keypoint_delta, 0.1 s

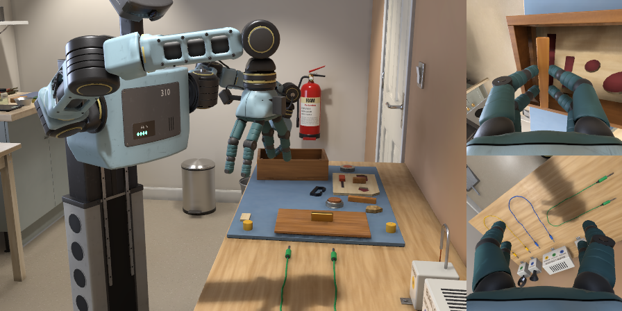R 46 258 958, 0 100 0, 62 0 78, 112, tips 19 -66 131, 19 66 131, -19 66 131, -19 -66 131. L 138 474 1892, -28 96 1, 96 28 -9, 11, tips 19 12 131, 19 -15 131, -19 -14 131, -19 13 131. Base. Camera 1393, 0 25 97, 100 1 0

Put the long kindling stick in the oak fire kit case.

R500500500 L499536500490496502511502500t500491497i500515494m500513495r500487495 B500500500
